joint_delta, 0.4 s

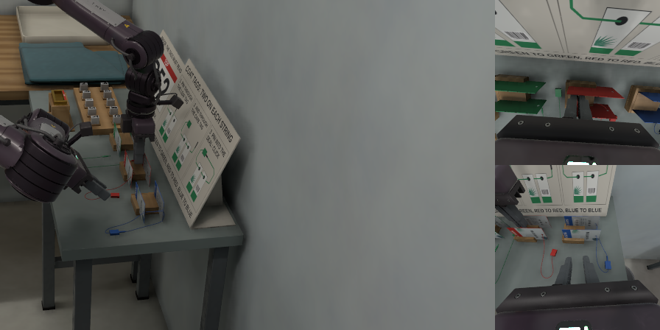R joints 64 37 -103 117 -29 -69 123, 459 -38 66, 70 10 -71, 14 -99 0, 21. L joints 85 19 -109 63 -69 5 136, 574 137 43, 0 0 -100, 1 -100 0, 3. Torso joints 718. Base. Camera 196 -1566 1050, 31 81 -50, 95 -29 12

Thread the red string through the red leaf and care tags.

R501496494498507499499500 L492410499441495509535502 T501 B500500500
